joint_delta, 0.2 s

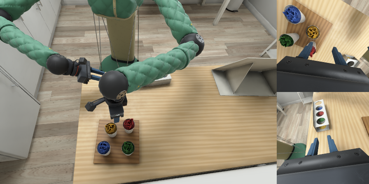R joints 75 30 -83 98 -58 56 -60, 712 129 104, -32 75 -57, 92 40 0, 30. L joints 72 37 -60 83 76 -104 -24, 911 254 145, -1 -7 -100, -90 -44 4, 65. Torso joints 657. Camera 1150 371 724, -53 -6 -85, -19 98 5

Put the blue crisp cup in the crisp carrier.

R500501500501500500500500 L534444481389464502452506
